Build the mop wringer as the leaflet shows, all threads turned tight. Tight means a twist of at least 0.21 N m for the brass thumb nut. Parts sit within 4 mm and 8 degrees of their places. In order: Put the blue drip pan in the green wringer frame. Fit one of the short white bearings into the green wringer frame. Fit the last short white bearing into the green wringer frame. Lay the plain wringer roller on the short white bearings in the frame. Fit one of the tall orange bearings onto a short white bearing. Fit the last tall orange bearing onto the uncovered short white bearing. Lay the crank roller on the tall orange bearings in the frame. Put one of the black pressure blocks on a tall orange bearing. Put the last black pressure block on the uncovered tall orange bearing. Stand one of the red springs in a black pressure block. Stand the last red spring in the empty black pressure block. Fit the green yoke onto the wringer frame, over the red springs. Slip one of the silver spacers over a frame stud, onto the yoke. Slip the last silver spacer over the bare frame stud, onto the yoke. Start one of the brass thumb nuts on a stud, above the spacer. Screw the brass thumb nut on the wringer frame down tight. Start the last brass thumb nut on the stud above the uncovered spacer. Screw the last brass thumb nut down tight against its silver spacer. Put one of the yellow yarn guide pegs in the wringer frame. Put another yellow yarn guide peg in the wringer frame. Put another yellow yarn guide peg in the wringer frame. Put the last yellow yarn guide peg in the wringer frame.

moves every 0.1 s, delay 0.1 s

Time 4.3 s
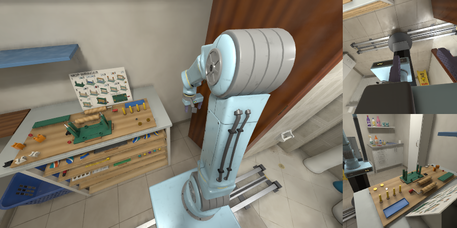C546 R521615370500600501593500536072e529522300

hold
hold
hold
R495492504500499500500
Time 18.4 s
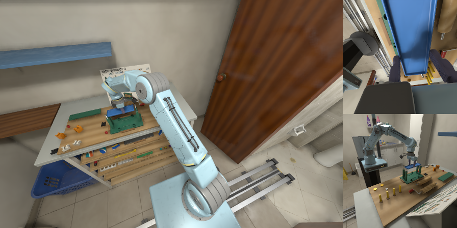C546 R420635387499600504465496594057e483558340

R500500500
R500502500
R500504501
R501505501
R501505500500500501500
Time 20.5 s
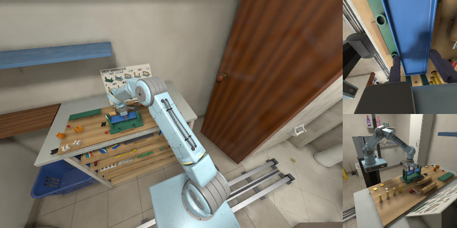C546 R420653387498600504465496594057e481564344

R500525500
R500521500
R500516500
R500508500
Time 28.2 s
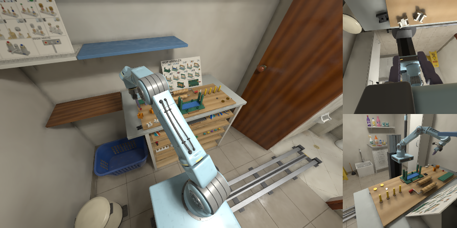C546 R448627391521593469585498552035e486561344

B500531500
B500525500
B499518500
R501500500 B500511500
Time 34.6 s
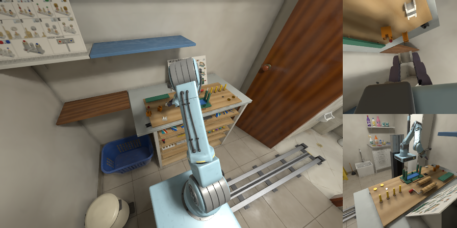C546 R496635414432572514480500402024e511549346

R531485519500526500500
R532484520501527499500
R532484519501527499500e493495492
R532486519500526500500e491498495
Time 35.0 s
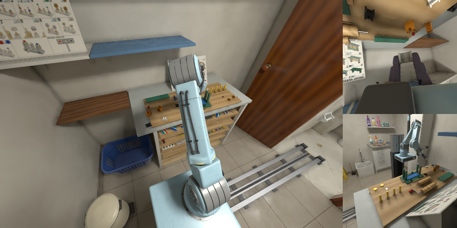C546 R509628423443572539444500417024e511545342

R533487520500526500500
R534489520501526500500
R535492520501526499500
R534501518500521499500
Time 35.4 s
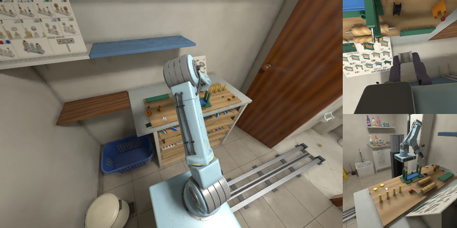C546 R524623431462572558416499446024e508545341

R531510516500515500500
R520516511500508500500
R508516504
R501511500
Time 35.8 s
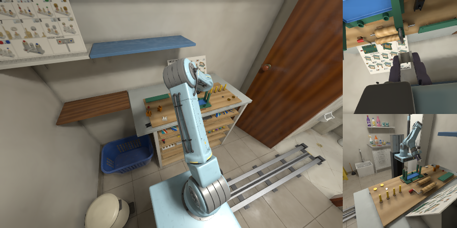C546 R535627437474572564407499463024e507550346

hold
R500500500500500500500
hold
R500501501
R500508502
R499515502
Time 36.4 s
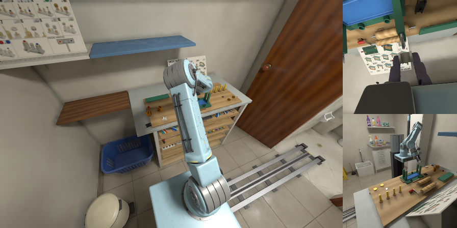C546 R535629438474572564407500463024e508552348

R499516502
R500513501
R500508500
hold
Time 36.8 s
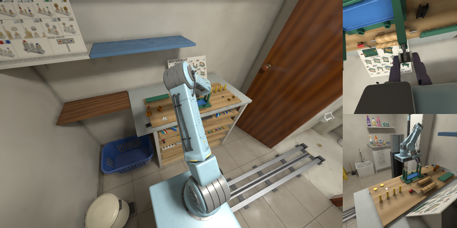C546 R535635438474572564407500463024e507555351

hold
hold
R500501500
R501502500
R501504500
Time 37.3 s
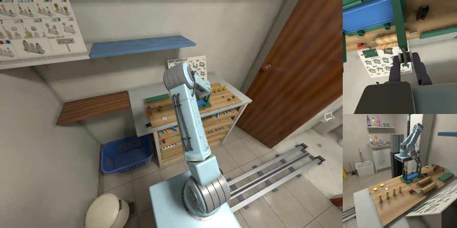C546 R535636438474572564407500463024e507555351

R500505500
R499506499
R500506499
R500506500
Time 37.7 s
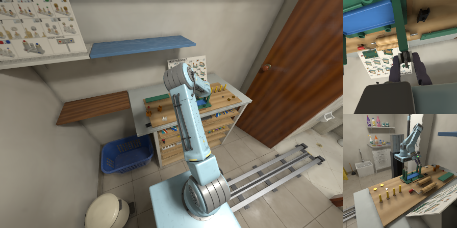C546 R535638438474572564407500463024e507556352

R500504500
R500502500
hold
hold
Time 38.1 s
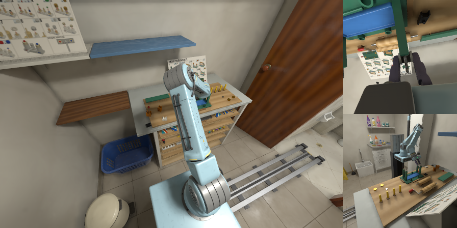C546 R535640438474572564407500463024e507557353

hold
R500510500
R500520500
R500526500
R501526500
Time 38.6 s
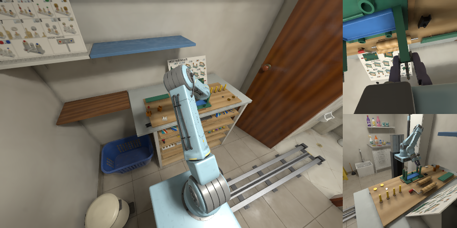C546 R535644438474572564407500463024e507560354

R501528500e497519513
R500527500e496520512
R499523500
R500517500
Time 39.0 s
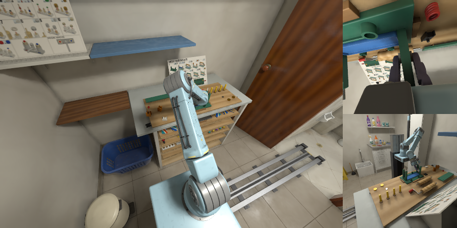C546 R535656438474572564407500463024e506567360

R500510499
hold
hold
R500500500500499500500
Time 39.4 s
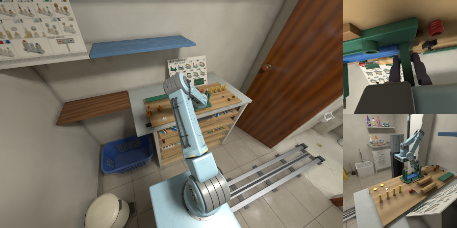C546 R535661438474572565407499463024e506570362

hold
hold
R500500500500500500510
R500500500500500500508
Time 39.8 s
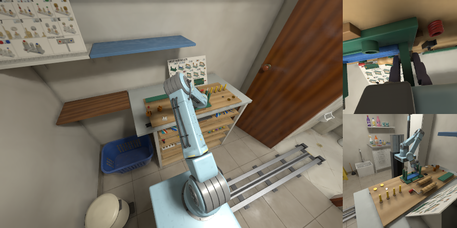C546 R535661438473572564407499462024e506570362

hold
hold
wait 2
R501500501
R503498500
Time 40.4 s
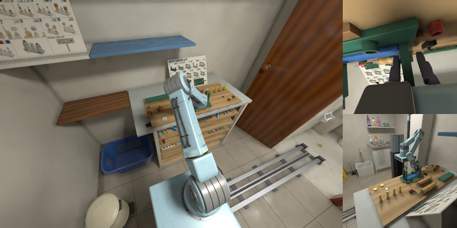C546 R535661438473572564407499462032e506570362

R505491493
R507483486
R506477486
R504475490
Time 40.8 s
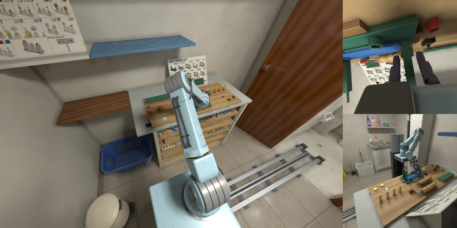C546 R537657435473572565407500462032e508567360

R501470495
R500463498500501500503
R500460500
R500460501
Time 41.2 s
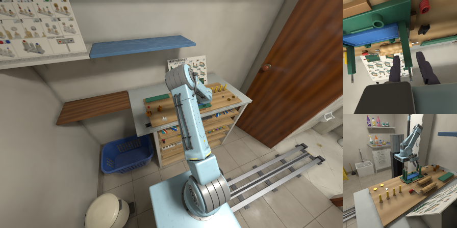C546 R538644432474571565407500463032e509556352

R500460501e500481482
R497463499500498500500
R486474495500494500500
R475486490500489500500
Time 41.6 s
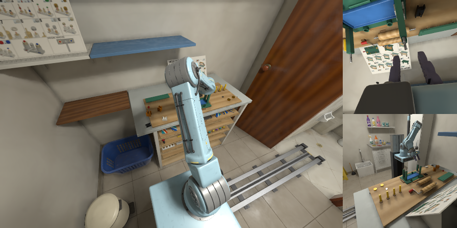C546 R538627432473572564408500462035e509548344

R465502485500482500500
R461513483500477500500
R461519482500474500500
R461521482499473500500
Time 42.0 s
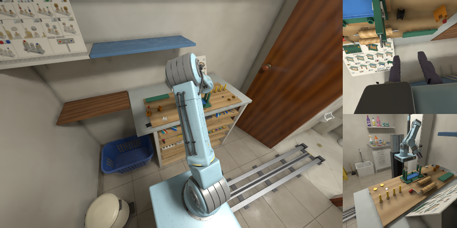C546 R524626426458572556420500440035e510544340

R462522482499473500500
R462522482500473501500
R463523482500473501500
R465524483499474500500
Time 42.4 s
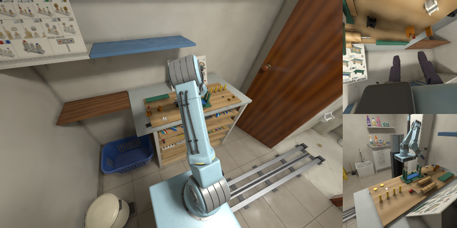C546 R507635418440572535450500413035e511547344

R466525482500474500500e493517514
R468528482500474500500
R472532486500478500500
R478535489500484500500
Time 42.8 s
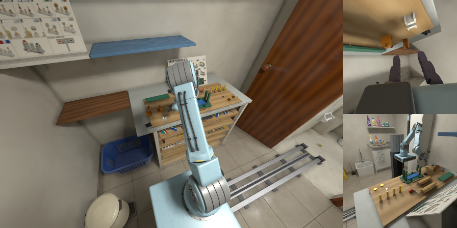C546 R493646410431572510487501401035e509553350

R488530493499492500500
R496522497
R500511500500500500500
hold
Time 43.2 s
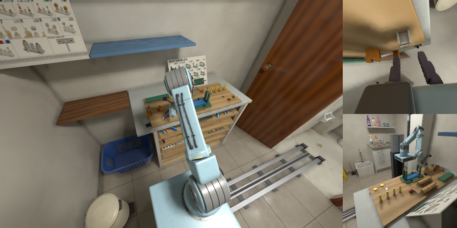C546 R486659407431572498502500400035e507561356

hold
hold
R501509500
R501518500500501500500
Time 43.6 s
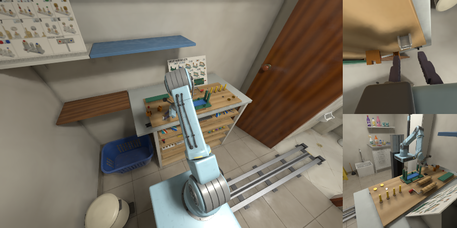C546 R486660407431572499502500400035e507562356

R501520499
R500515497
hold
R500503499
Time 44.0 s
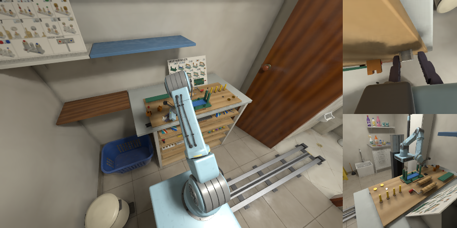C546 R487667406430572499501500400035e507566359

hold
R500500500500500500482
hold
hold
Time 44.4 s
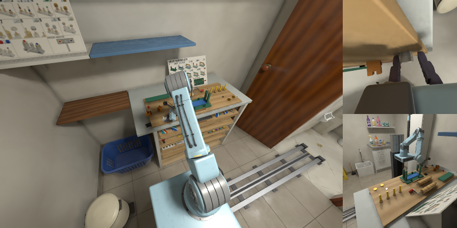C546 R487668406430572499501500400032e507567359

hold
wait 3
R500500500500500500490
hold
hold
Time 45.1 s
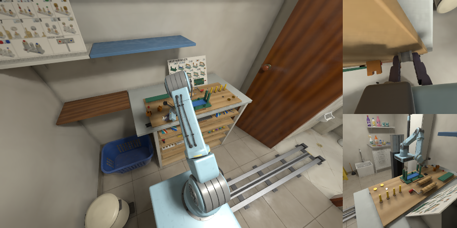C546 R487668406430572499501500400025e507567359

hold
hold
R500487500
R500474500
R503464501
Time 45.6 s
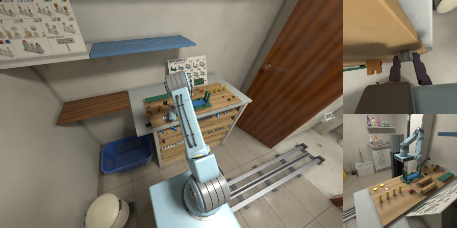C546 R487666406430572499501500400024e507565358

R507460504500502500500
R519460511500506500500
R531464517500511500500
R540470522500515500500
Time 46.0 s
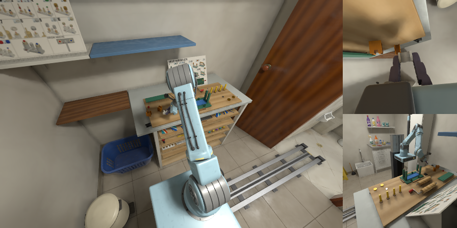C546 R491649409431572502497500400024e510555352

R543474524500518500500e513492496
R544476525500519500500e511494498
R544479524500519500500
R545480524501519500500
